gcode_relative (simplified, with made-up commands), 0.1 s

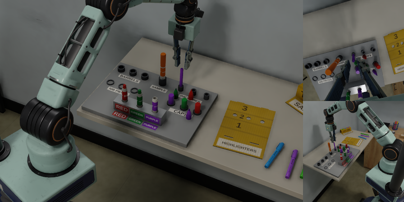R 639 57 153, 1 0 -100, 32 -95 0, 25. Base. Camera -453 -878 1270, 52 52 -67, 71 -70 0

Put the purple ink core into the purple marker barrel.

G91 G1 X0.1 Y0.0 Z-4.6
